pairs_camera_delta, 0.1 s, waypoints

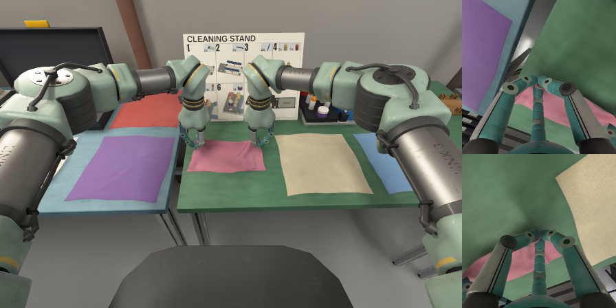R 93 -40 707, 8 67 74, 52 61 -60, 1, tips 0 -9 148, 7 6 148, -6 6 147. L -117 -38 704, -8 67 74, 48 -62 62, 3, tips 0 7 148, 8 -7 149, -9 -7 147. Base. Head 0 48. Camera 533, 0 -66 -75

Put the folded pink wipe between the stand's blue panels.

R: position x=+1 y=-3 z=-29 rotation rx=-0.3 ry=+0.2 rz=-0.1 grip=+14 thumb thumb_x=+0 thumb_y=+19 thumb_z=-12 index index_x=-25 index_y=-15 index_z=-19 middle middle_x=+21 middle_y=-14 middle_z=-15 | L: position x=+0 y=-2 z=-28 rotation rx=-0.3 ry=-0.2 rz=+0.2 grip=+13 thumb thumb_x=+0 thumb_y=-20 thumb_z=-12 index index_x=-25 index_y=+17 index_z=-18 middle middle_x=+20 middle_y=+14 middle_z=-14 | base forward=+0 left=+0 turn_left=+0.0 | head pan=+0.9 tilt=+0.0
